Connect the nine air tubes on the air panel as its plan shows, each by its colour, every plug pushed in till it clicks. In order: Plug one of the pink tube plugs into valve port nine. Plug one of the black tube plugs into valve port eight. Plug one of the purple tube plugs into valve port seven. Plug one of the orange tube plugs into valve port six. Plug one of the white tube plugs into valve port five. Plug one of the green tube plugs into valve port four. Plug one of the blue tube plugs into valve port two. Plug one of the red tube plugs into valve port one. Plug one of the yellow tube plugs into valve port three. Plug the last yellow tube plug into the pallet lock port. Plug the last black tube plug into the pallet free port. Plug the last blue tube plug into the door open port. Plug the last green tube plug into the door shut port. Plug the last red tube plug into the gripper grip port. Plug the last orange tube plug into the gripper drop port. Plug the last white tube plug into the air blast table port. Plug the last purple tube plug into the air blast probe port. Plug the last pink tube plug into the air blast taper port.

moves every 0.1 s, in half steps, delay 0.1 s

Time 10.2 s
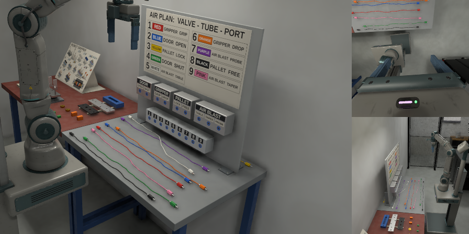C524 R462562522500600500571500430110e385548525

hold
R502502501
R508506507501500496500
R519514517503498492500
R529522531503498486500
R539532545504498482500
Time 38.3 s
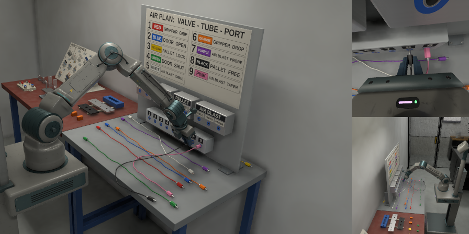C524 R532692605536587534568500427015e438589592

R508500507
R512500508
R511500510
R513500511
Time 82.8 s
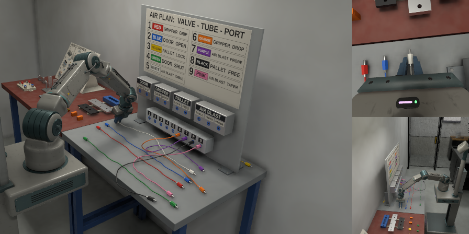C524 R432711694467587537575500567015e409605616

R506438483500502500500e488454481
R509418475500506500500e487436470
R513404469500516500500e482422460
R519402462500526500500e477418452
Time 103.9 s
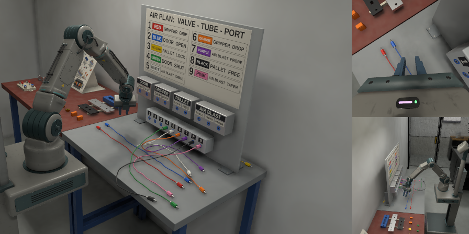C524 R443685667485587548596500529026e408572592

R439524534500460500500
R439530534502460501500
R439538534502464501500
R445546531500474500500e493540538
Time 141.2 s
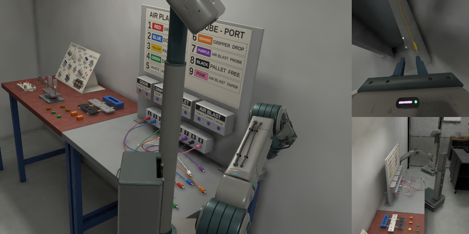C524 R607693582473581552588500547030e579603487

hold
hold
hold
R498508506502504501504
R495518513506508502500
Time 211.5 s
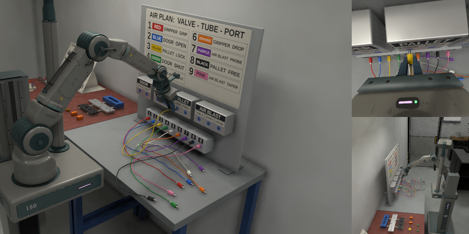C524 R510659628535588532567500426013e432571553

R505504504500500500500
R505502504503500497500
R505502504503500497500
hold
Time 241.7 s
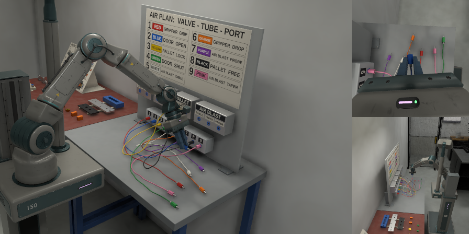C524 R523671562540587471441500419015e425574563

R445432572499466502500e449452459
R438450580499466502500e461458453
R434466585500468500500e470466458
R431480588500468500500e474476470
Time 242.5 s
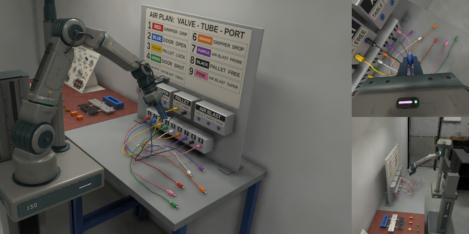C524 R499654595549587492484500401015e410560550

R427498593500466500500e492498497
R427500593502466501500e497500503
R427500593502466501500e500502506
R427500593500466500500e502506511
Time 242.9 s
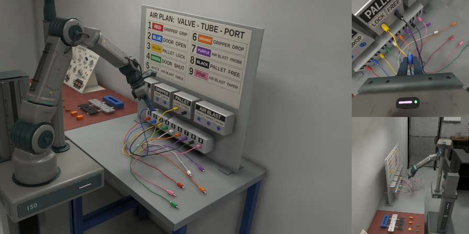C524 R484654614550586504508500400015e408559550

R428500591500466500500e508508513
R428500591500466500500e511512517
R427500593502466501500e512514519
R425500593500466500500e515518524
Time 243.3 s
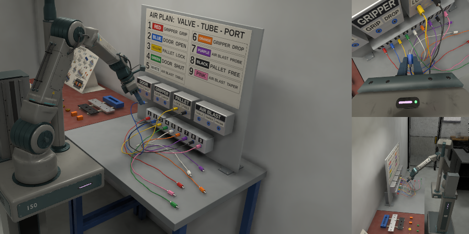C524 R470654633548587515531500405015e409561553

R425498594500466500500e515520529
R427500593500466500500e518524534
R434502598502468501500e515532541
R444506601502472501500e518542551
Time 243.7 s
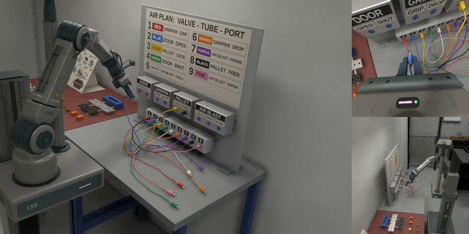C524 R455653652543587526552500415015e412565558

R463512599500476500500e526552558
R499518589500484500500
R530522572502490501500
R542518555502494501500
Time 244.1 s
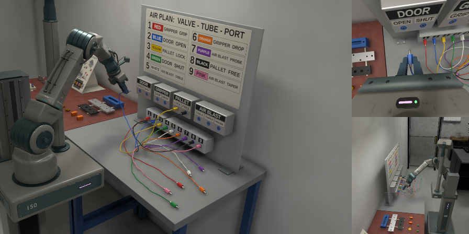C524 R448656671538587532566500424015e417575569

R539510539
R529502527
R517500517
R508500507
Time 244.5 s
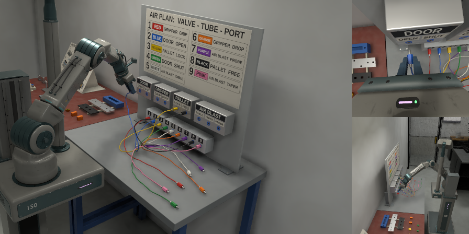C524 R456658680536587534567500426015e422584576

hold
hold
hold
hold
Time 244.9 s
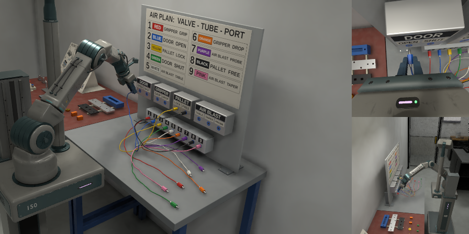C524 R457659681537587534567500426015e422585577

hold
hold
R499498502
hold
hold
R498500499
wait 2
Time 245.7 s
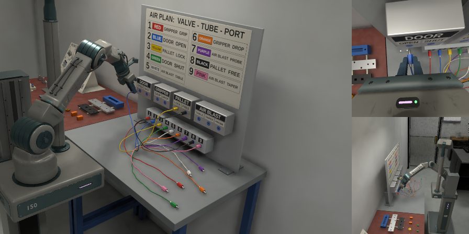C524 R457658681537587534567500426015e422585577

R502500501
R503502503
R506504506
R507502509
R507500509
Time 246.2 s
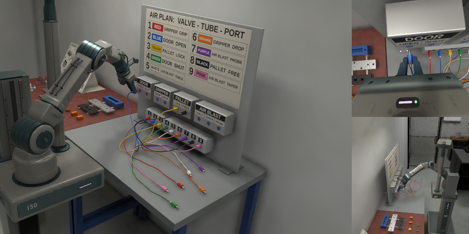C524 R457659682537587534567500426015e422586578

R508498507501500498500
R508500507
R510500508
R510500508
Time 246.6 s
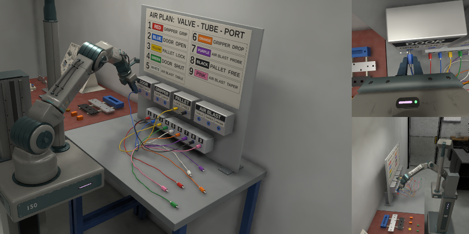C524 R459659684537586534567500426015e423588579

R509500510
R511500512
R511500512
R512500513
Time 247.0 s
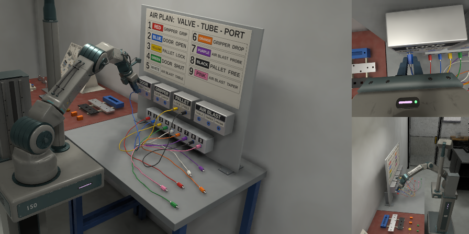C524 R461659685537587533567500426015e423590580

R514500515
R516500516
hold
hold
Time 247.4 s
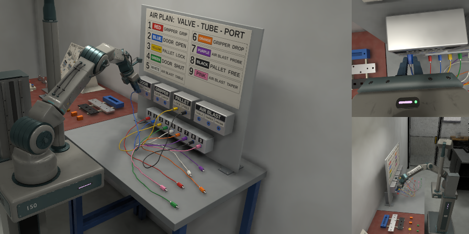C524 R462659686537587533567499426015e424592581

R502500505
R498500499
R496500499
hold
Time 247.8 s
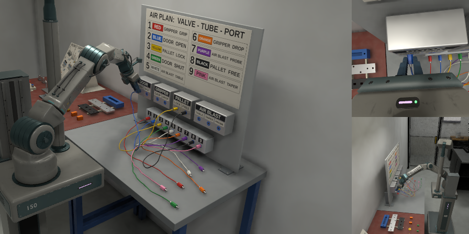C524 R462659686537587534567500426015e424591581

hold
hold
hold
R497500497499500502512
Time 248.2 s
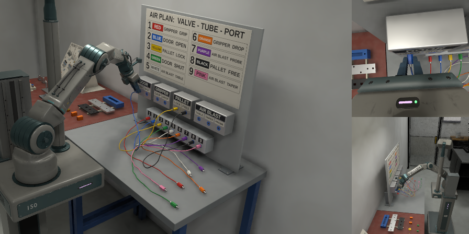C524 R462659686537586534567500426015e424590580

hold
R499498497500500500500
hold
hold
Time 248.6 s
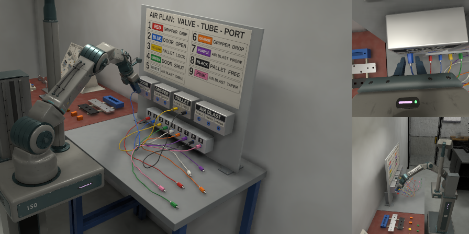C524 R461659685537586534567500426027e424590580

hold
R490486492
R482472479
R476454453500502500500
R480450430500504500500
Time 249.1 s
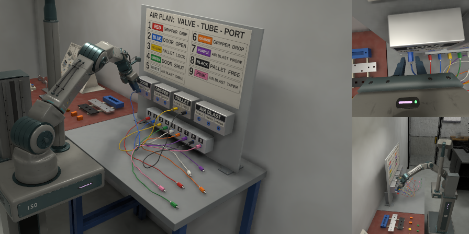C524 R459656684537586534567500426027e423587579

R499462406500510500500
R521482391500516500500
R538500386499522502500
R544506386497528501500
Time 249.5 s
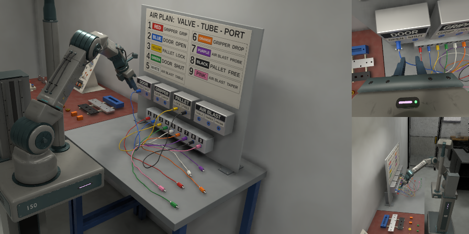C524 R458649667539586532563500422027e420572565

R546510387497530501500
R547510385500532500500
R547510385500532500500
R545510384500532500500
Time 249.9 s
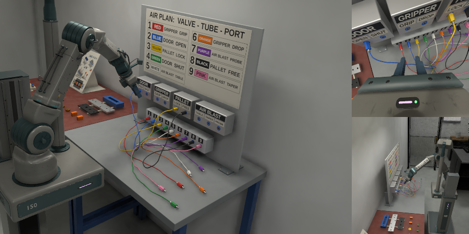C524 R467651644545586524546501411027e417563553

R544510386498532499500
R544508386497532501500
R544508386499532502500
R544510386500532500500
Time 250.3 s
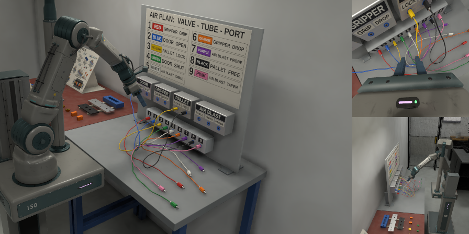C524 R476653621549586513525500403027e414558544

R542510385500532500500
R542510385500532500500
R544508386500532500500
R544510386498532499500
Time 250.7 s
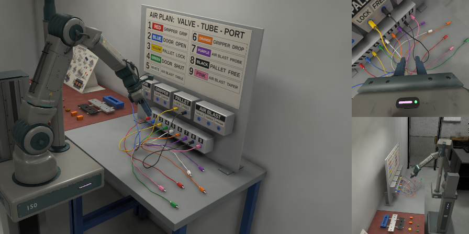C524 R485655598550586503503501400027e412555536

R541508387498532499500
R540510387499532502500
R542510385499532502500
R542510385500532500500
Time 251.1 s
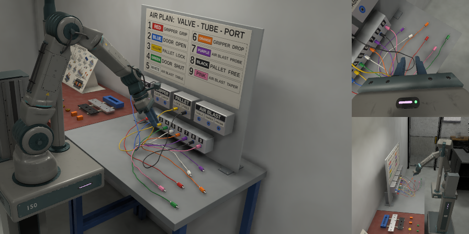C524 R493657575549587491481500402027e412553531

R541514387500532500500
R539520389500532500500
R540532391498532499500
R538544397498532499500
